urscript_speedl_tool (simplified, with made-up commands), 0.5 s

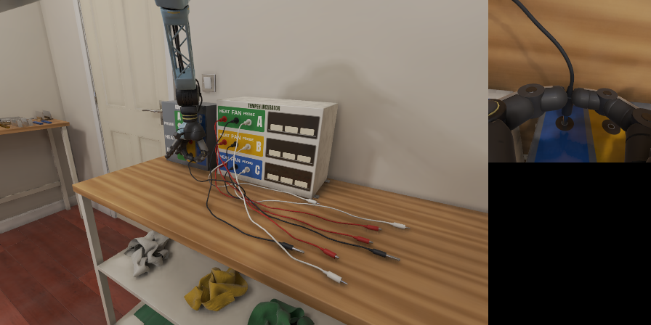R -207 345 983, 4 100 6, -88 1 47, 4, tips 0 -15 157, 30 125 157, 0 12 159, -30 124 158. Camera 1222, 1 33 94, 100 -3 0

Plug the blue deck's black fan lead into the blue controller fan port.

speedl(in_tool([-0.041, -0.002, -0.005, -0.02, -0.32, -0.10]), a=5)
rq_move(255)
set_thumb([0.000, 0.000, 0.000])
set_index([0.000, 0.000, 0.000])
set_middle([0.000, 0.000, 0.000])
set_ring([0.000, 0.000, 0.000])
